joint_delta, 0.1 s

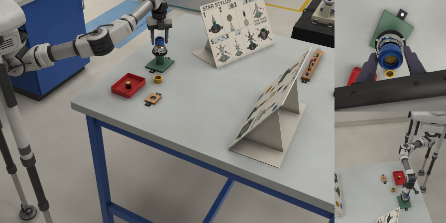R joints 51 104 -83 61 -81 102 -45, 838 -209 131, 1 0 -100, 84 -54 0, 52. Torso joints 580. Base. Camera -259 -1387 978, 55 56 -62, 72 -70 1

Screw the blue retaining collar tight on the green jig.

R499495509498493507225500
